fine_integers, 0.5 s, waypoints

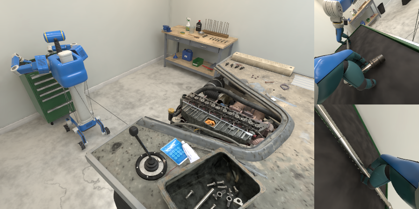R 689 -84 -9, 1 -29 -96, 100 6 -1, 0, tips 16 40 122, 21 49 125, 7 46 123. L 616 253 -14, -1 -1 -100, -6 100 0, 44, tips 15 -17 124, 21 -78 125, 4 -75 125. Base. Camera -2207 675 1137, 56 -56 -61, -71 -71 0
68936,-8369,-939,19998,21206,-3051,0,1641,4000,12213,2103,4895,12461,718,4629,12267,61586,25334,-1362,945,-31326,78,4423,1515,-1734,12393,2140,-7814,12488,442,-7500,12492,0,0,0

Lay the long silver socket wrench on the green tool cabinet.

68782,-8351,-1270,19994,21122,-3053,0,1614,3496,12261,2074,5348,12472,825,5080,12301,61494,25398,-1227,955,-31343,81,4465,1531,-1700,12398,2149,-7672,12533,395,-7630,12511,2,1,3
